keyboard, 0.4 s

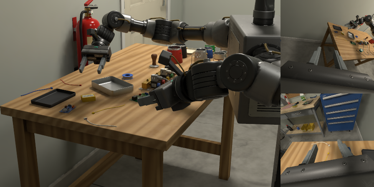R -199 469 1546, -19 46 -87, -98 0 22, 64. L 20 367 965, -60 43 68, 69 -15 71, 40. Base. Camera 634, 0 35 94, 100 1 0

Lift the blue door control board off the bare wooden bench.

R> a55 f66 w17 i11 e3 l3 L> a23 f12 w73 i12 e4 l10
